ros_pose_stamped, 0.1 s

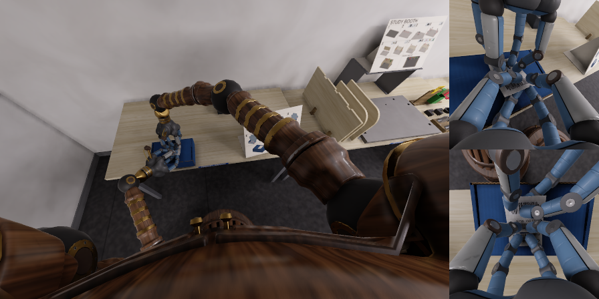R 618 229 103, -31 0 -95, 68 69 -22, 17, tips 0 -20 179, 19 0 178, 0 17 177, -17 -1 177. L 551 225 118, 69 -55 -47, 10 -57 81, 16, tips 0 18 179, 18 0 179, 0 -17 178, -18 -2 177. Base. Camera 100 -8 900, 49 -7 -87, -15 -99 0
right_pose: {position: {x: 0.6184, y: 0.2290, z: 0.1030}, orientation: {x: -0.386, y: -0.909, z: 0.060, w: 0.144}}
right_gripper: {position: 0.0173}
right_thumb: {thumb_x: 0.0000, thumb_y: -0.0198, thumb_z: 0.1789}
right_index: {index_x: 0.0190, index_y: 0.0000, index_z: 0.1784}
right_middle: {middle_x: 0.0003, middle_y: 0.0171, middle_z: 0.1773}
right_ring: {ring_x: -0.0172, ring_y: -0.0007, ring_z: 0.1775}
left_pose: {position: {x: 0.5509, y: 0.2247, z: 0.1181}, orientation: {x: 0.830, y: 0.213, z: 0.313, w: 0.409}}
left_gripper: {position: 0.0156}
left_thumb: {thumb_x: 0.0000, thumb_y: 0.0183, thumb_z: 0.1787}
left_index: {index_x: 0.0183, index_y: 0.0001, index_z: 0.1787}
left_middle: {middle_x: -0.0004, middle_y: -0.0168, middle_z: 0.1783}
left_ring: {ring_x: -0.0183, ring_y: -0.0024, ring_z: 0.1774}
base: {forward: 0.0000, left: 0.0000, turn_left: 0.000}

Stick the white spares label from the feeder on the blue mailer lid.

right_pose: {position: {x: 0.6184, y: 0.2282, z: 0.0963}, orientation: {x: -0.386, y: -0.909, z: 0.060, w: 0.144}}
right_gripper: {position: 0.0312}
right_thumb: {thumb_x: 0.0000, thumb_y: -0.0200, thumb_z: 0.1790}
right_index: {index_x: 0.0193, index_y: 0.0000, index_z: 0.1785}
right_middle: {middle_x: -0.0041, middle_y: 0.0315, middle_z: 0.1838}
right_ring: {ring_x: -0.0306, ring_y: 0.0051, ring_z: 0.1833}
left_pose: {position: {x: 0.5487, y: 0.2250, z: 0.1183}, orientation: {x: 0.830, y: 0.212, z: 0.312, w: 0.412}}
left_gripper: {position: 0.0195}
left_thumb: {thumb_x: 0.0000, thumb_y: 0.0176, thumb_z: 0.1788}
left_index: {index_x: 0.0186, index_y: 0.0003, index_z: 0.1787}
left_middle: {middle_x: 0.0003, middle_y: -0.0201, middle_z: 0.1786}
left_ring: {ring_x: -0.0232, ring_y: 0.0025, ring_z: 0.1786}
base: {forward: 0.0001, left: -0.0001, turn_left: 0.000}
